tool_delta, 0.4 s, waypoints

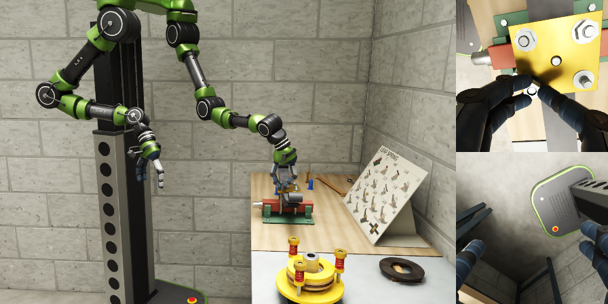R -285 418 1307, 0 100 1, -72 -1 69, 103, tips 0 -61 145, 12 59 147, -12 59 147. L 212 447 1359, -7 100 2, 95 7 -29, 5, tips 0 15 144, 12 -9 146, -12 -7 146. Base. Camera 1435, 0 23 97, 100 -1 0

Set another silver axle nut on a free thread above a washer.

R500500500500500500501t500500500i500500499m500500499 L501501501500500502504t500503500i500498500m500498500 B500500500
